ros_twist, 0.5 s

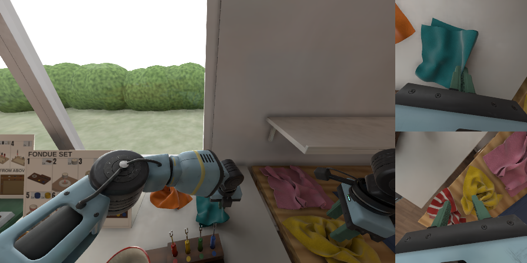R 381 -364 193, 10 0 -100, 84 -54 8, 50. L 527 -101 45, 11 1 -99, 2 -100 -1, 4. Base. Head 0 29. Camera 193 0 576, 88 0 -48, 0 -100 0

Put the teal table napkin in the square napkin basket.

right_twist: {linear: {x: 0.000, y: 0.000, z: 0.000}, angular: {x: 0.00, y: 0.00, z: 0.00}}
right_gripper: {position: 0.050}
left_twist: {linear: {x: 0.000, y: 0.042, z: 0.099}, angular: {x: 0.00, y: 0.00, z: 0.00}}
left_gripper: {position: 0.006}
cmd_vel: {linear: {x: 0.000, y: 0.000}, angular: {z: 0.000}}
head: {pan: 0.00, tilt: 0.00}
